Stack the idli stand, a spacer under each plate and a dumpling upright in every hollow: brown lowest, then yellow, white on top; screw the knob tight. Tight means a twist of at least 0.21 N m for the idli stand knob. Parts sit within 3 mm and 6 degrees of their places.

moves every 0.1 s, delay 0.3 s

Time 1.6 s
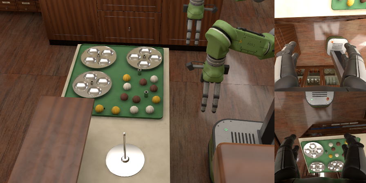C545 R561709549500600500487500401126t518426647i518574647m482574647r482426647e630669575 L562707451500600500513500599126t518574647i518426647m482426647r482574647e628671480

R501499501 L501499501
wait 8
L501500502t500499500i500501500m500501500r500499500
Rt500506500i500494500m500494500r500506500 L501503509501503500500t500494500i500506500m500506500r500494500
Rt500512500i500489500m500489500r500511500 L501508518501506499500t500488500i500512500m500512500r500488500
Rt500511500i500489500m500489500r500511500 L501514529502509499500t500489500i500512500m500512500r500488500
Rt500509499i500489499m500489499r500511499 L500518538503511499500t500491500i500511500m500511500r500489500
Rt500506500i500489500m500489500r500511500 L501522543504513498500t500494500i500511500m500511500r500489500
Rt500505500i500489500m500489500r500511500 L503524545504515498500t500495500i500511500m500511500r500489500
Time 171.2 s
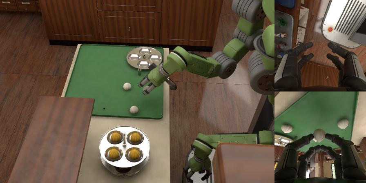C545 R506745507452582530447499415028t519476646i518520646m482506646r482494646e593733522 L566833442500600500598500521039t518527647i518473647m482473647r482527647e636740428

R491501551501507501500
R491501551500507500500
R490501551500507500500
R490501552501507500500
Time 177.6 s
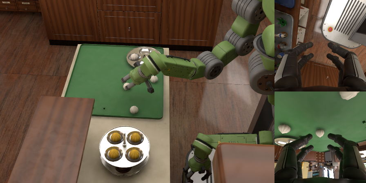C545 R493748505468582548418500443041t519472646i518528647m482529647r482471647e574725510 L566833442500600500598500521039t518527647i518473647m482473647r482527647e636741428

R502499483499500500500
R501499491
R501500495
R501500498
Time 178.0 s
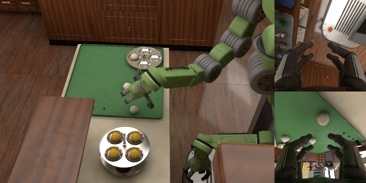C545 R494748490469582548416501445041t519472646i518528647m482529647r482471647e572722503 L566833442500600500598500521039t518527647i518473647m482473647r482527647e636741428

R501500499
hold
hold
hold
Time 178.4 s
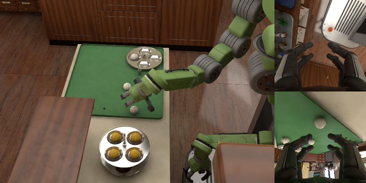C545 R494748486469582548417500445041t519472646i518528647m482529647r482471647e571721501 L566833442500600500598500521039t518527647i518473647m482473647r482527647e636741428

hold
hold
R501499502
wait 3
R501507501
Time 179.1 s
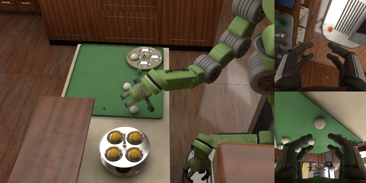C545 R494748486469582548417500445041t519472646i518528647m482529647r482471647e571721502 L566833442500600500598500521039t518527647i518473647m482473647r482527647e636741428

R501515501
R501517501
R501517500
R501516500
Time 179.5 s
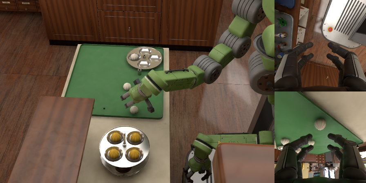C545 R494751486469582548417500445041t519472646i518528647m482529647r482471647e571722502 L566833442500600500598500521039t518527647i518473647m482473647r482527647e636741428

R501512501500501501500
R501506501
hold
hold
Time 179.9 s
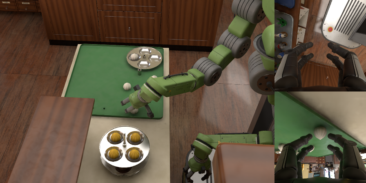C545 R494759486469582548416500445041t519472646i518528647m482529647r482471647e572726502 L566833442500600500598500521039t518527647i518473647m482473647r482527647e636741428

Rt500502500i500497500m500497500r500503500
Rt500505500i500495500m500494500r500505500
Ri500495500
Rt500505500i500495500m500494500r500505500
Rt500505500i500495500m500494500r500505500
Rt500499500i500499500m500494500r500505500
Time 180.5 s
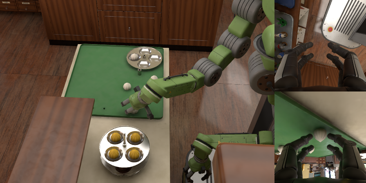C545 R494759486469582548416500446037t519474646i518526647m482527647r482473647e572726502 L566833442500600500598500521039t518527647i518473647m482473647r482527647e636741428

Rt500499500m500494500r500505500
R501500501i500500499m500494500r500505500
Rm500494500r500505500
Rm500494500r500505500
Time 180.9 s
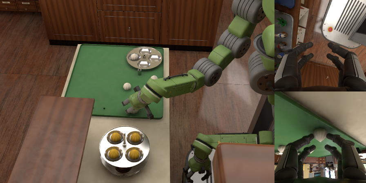C545 R494759486469582548416500446031t519477647i518524647m482520647r482479647e572726502 L566833442500600500598500521039t518527647i518473647m482473647r482527647e636741428

Rm500494500r500505500
Rm500494500r500505500
Rm500494500r500505500
Rm500495500r500505500
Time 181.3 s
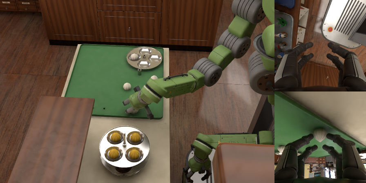C545 R494759486469582548416500446033t519476647i518525647m482513647r482485647e572726502 L566833442500600500598500521039t518527647i518473647m482473647r482527647e636741428

Rr500505500
Rr500505500
Rt500503499i500496499m500495497r500503498
Rt500507498i500491498m500490495r500508496
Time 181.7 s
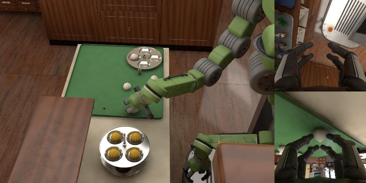C545 R494759486469582548416500446033t519476647i518525647m482506647r482491647e572726502 L566833442500600500598500521039t518527647i518473647m482473647r482527647e636741428

hold
Rm500491496
Ri500492498m500491496
hold
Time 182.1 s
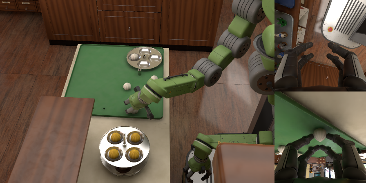C545 R494759486469582548416500446030t519477646i518523646m482505646r482492646e572726502 L566833442500600500598500521039t518527647i518473647m482473647r482527647e636741428

hold
R501490500
R501479501e498488499 Le500501500
R502473502
R502472505
R504477514500501500500
